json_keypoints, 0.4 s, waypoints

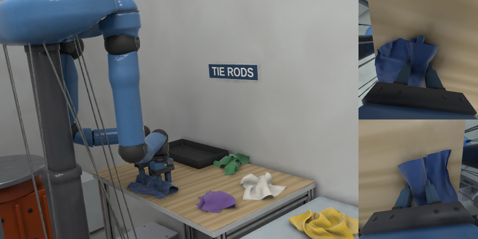R 309 -29 875, 0 0 -100, -100 1 0, 35. L 310 103 874, 1 0 -100, 100 -1 1, 38. Base. Camera -632 -1452 1544, 58 78 -22, 79 -61 -9
{"right": {"points": [308.9, -28.4, 994.6, 336.2, -28.9, 874.6, 281.6, -28.4, 874.6]}, "left": {"points": [309.7, 103.1, 994.3, 339.2, 102.6, 874.5, 281.5, 102.9, 874.1]}, "base": [0.0, 0.0, 0.000]}

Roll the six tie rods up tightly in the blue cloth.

{"right": {"points": [309.0, -28.4, 993.4, 333.7, -29.0, 873.4, 284.3, -28.4, 873.4]}, "left": {"points": [310.0, 103.0, 993.2, 336.1, 102.4, 873.3, 285.4, 102.9, 873.0]}}
